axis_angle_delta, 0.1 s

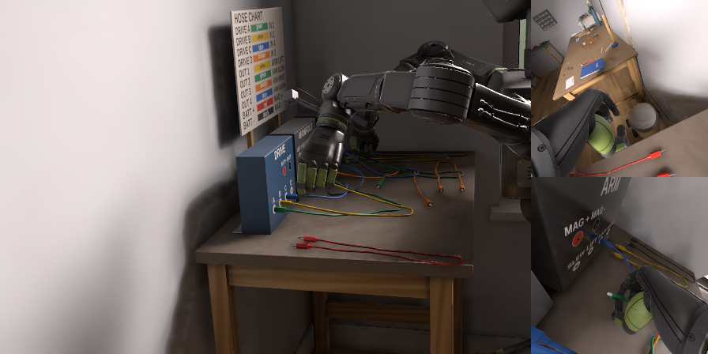R 496 -294 31, 19 3 -98, 1 -100 -3, 1, tips 18 35 106, 19 56 107, 7 45 63, -10 41 56, -22 41 51. L 468 365 138, 24 0 -97, 0 -100 0, 9, tips 17 -30 107, 18 -64 108, 6 -43 74, -10 -40 66, -21 -40 60. Base. Camera 136 1535 504, 32 -91 -26, -95 -31 -7

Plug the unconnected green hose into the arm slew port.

right position: 1.4 -1.1 0.8; rotation: 0.18 -0.01 -0.98 5.2; gripper: 0.1; thumb: 0.2 1.4 -0.8; index: 0.3 -1.3 -0.9; middle: 0.0 0.0 0.0; ring: -0.1 0.1 0.0; little: 0.1 0.0 0.0
left position: 0.0 0.0 0.0; rotation: -0.93 0.37 0.09 0.1; gripper: 0.9; thumb: 0.0 0.0 0.0; index: 0.0 0.0 0.0; middle: 0.0 0.0 0.0; ring: 0.0 0.0 0.0; little: 0.0 0.0 0.0
base: 0.0 0.0 0.0
